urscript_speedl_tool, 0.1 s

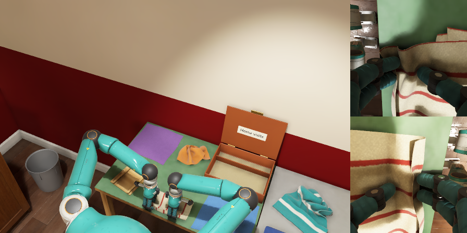R 4 1321 806, -2 100 -2, -33 -3 -94, 25, tips 0 -25 143, 12 18 145, -12 18 145. L -106 1322 854, 0 100 -2, 43 2 90, 23, tips 0 19 143, 12 -19 145, -12 -23 145. Base. Camera 1336, 0 66 75, 100 0 0

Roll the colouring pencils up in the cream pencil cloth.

speedl(in_tool([0.003, 0.003, 0.003, 0.00, 0.00, 0.00]), a=5) # right
rq_move(246) # right
set_thumb([0.000, 0.000, 0.000]) # right
set_index([0.000, 0.000, 0.000]) # right
set_middle([0.000, 0.000, 0.000]) # right
speedl(in_tool([-0.004, -0.004, 0.005, 0.00, 0.00, 0.00]), a=5) # left
rq_move(248) # left
set_thumb([0.000, 0.000, 0.000]) # left
set_index([0.000, 0.000, 0.000]) # left
set_middle([0.000, 0.000, 0.000]) # left
set_base([0.000, 0.000, 0.00])
